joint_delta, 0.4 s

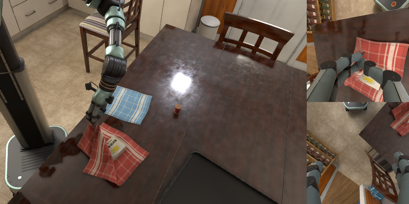R joints 108 -23 5 8 -112 -66, 623 10 1449, 0 0 -100, 0 100 0, 126, tips 0 -75 146, 12 74 147, -12 74 147. L joints -21 67 107 86 -56 -45, 413 377 1051, 25 -43 -87, -56 67 -49, 0, tips 0 8 146, 12 -1 146, -12 -3 147. Torso joints 925. Camera 989 332 1812, -59 30 -75, 34 93 11

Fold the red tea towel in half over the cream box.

R503500495501502500500 L387501374723624195500t500470481i500520487m500524485
